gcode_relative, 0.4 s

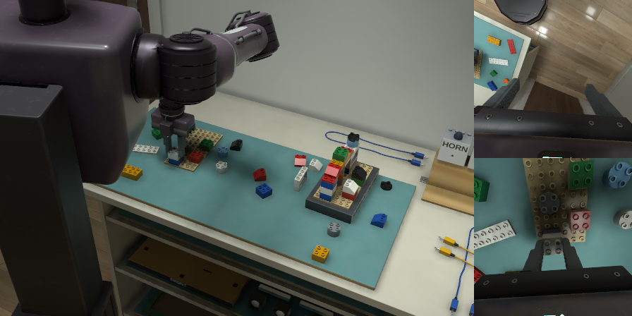R 472 -86 59, 0 0 -100, -29 -96 0, 30. L 431 354 455, 0 0 -100, 0 100 0, 110. Base. Camera -758 -416 991, 79 10 -60, 13 -99 1

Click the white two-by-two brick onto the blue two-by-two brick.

T1 G91 G1 X1.3 Y0.7 Z6.6 A-0.1 B-0.1 C0.0 S42.5
T2 G91 G1 X0.6 Y0.0 Z-0.3
